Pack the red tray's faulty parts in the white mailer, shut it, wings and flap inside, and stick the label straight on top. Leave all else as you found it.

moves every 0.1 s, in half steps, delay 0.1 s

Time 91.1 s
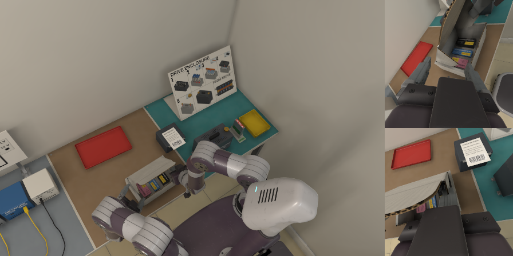C556 R505837416457565563585505553003e532730377 L464832382523548584566556450085e458736328

L512510530503538520500
L515516533502520512500
L517520532
L514514523501502502497
L508506510
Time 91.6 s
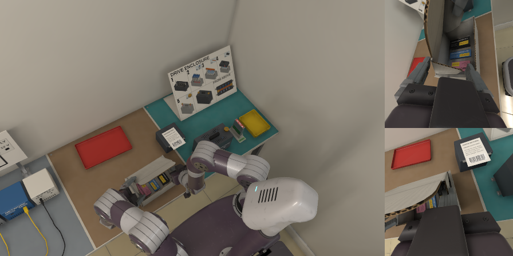C556 R505837416457565563585505553003e532730377 L467836390537551578544564437087e458739335

L503500501500498500497
L501498497
L501498497500500500497
hold
L500498500500500500497
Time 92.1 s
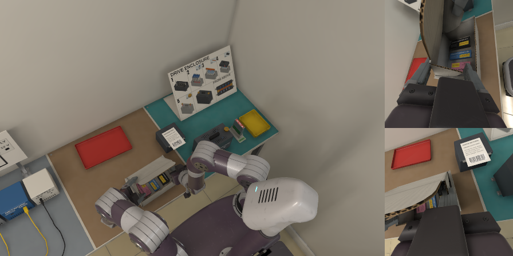C556 R505837416457565563585505553003e532730377 L468836391537551578543564437079e458740336

hold
L502498499500500500497
hold
L503500497500500500497
hold
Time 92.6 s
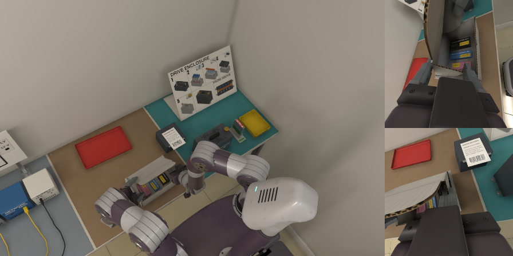C556 R505837416457564563585505553003e532731377 L467836391537551578543565437071e458740336

L503500497500500500497
hold
L505500496500500500497
hold
R502498499500502500514
L504500499
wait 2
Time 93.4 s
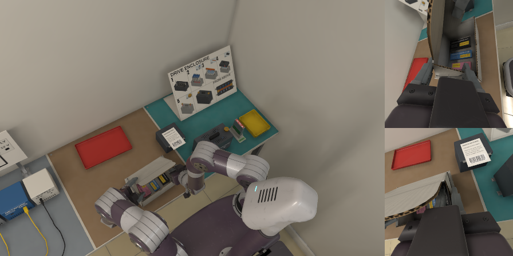C556 R504837416457564564585505553017e532731377 L467836391536551578544565437069e458740336

R511494488
R522484470
R539478470501486496508
R555478488501462491500
R560480510499440490506
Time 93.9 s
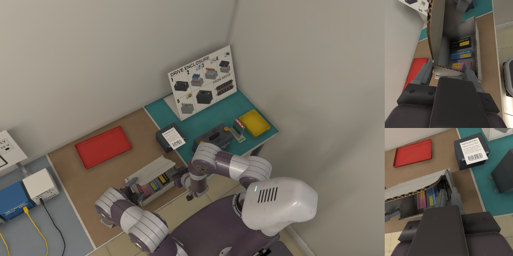C556 R509834411456565562583504556025e534728375 L467836391537551578544565437069e458740336

R551478527498426488500
R528464533500420487508
R496446533500420487500
R475434532501420485508
R465428535501418483500
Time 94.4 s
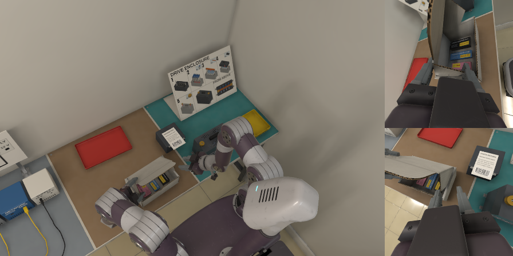C556 R516826417434571524533498594039e558716396 L467836391537551578544565437069e458740336

R460428532501420483507
R453432524501422485500
R442446502500432487504
R428466473501448489500
R416482450500464494500
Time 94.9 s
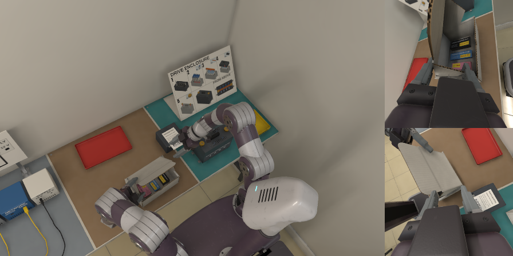C556 R505809423441579483469497595058e556704401 L467836391537551578544565437069e458740336

R413492436501476496500
R425498440499484498500
R443498454500490500500
R465498470500494500503
R485498488
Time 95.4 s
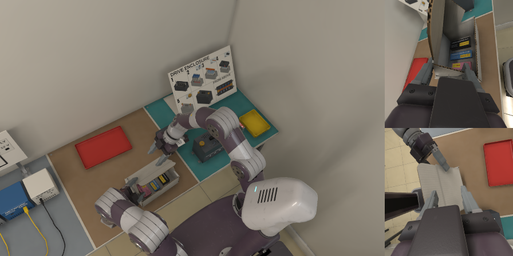C556 R483806409453582468444500583058e542706395 L467836391537551578544565437069e458740336

hold
R503498501499500503500
hold
hold
hold
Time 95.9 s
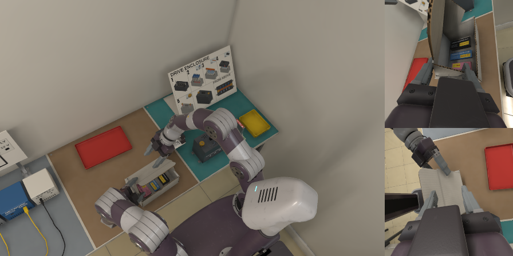C556 R481806408453582467443500582061e541706394 L467836391537551578544565437069e458740336

hold
hold
R503498497
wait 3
R508510487500494500500
R513520475500488500500
